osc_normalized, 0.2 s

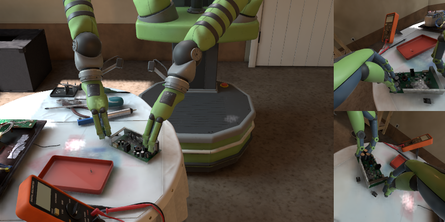R 780 -272 25, -2 6 -100, 99 17 -1, 0, tips 14 38 145, 24 45 144, 7 46 145. L 843 -126 41, 3 -24 -97, -98 20 -8, 24, tips 15 -19 147, 24 -55 146, 6 -61 143. Camera 1600 -34 604, -85 -6 -52, -6 100 -2

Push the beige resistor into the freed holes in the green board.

[-0.005, 0.002, 0.003, -0.025, -0.036, -0.001, 1.00, 0.000, 0.000, 0.000, 0.000, 0.000, 0.000, 0.000, 0.000, 0.000, 0.000, 0.000, 0.000, 0.000, 0.000, 0.000, 0.86, 0.000, 0.000, 0.000, 0.000, 0.000, 0.000, 0.000, 0.000, 0.000]
